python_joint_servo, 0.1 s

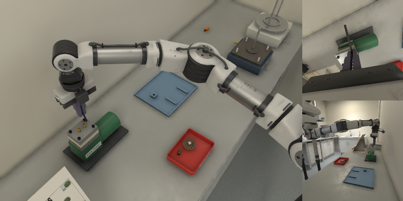R joints 13 99 -88 58 97 -97 58, 866 184 168, -2 0 -100, -21 -98 1, 4. Torso joints 612. Base. Camera 379 533 866, 36 -55 -75, -82 -57 3
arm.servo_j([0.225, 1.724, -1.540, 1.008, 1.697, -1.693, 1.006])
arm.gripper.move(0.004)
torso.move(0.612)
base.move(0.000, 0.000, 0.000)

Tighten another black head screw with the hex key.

arm.servo_j([0.229, 1.724, -1.538, 1.015, 1.687, -1.693, 1.226])
arm.gripper.move(0.000)
